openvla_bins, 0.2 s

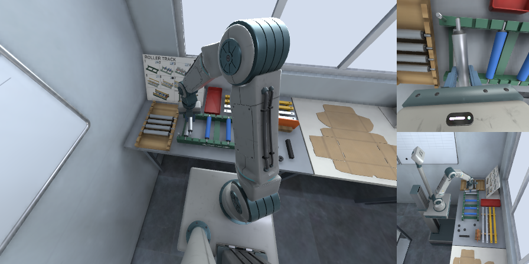R -45 -72 754, -1 52 85, 100 -1 2, 27. Base. Camera 731, 0 -52 -85

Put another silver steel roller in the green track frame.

141 135 148 128 139 147 1 128 128 128
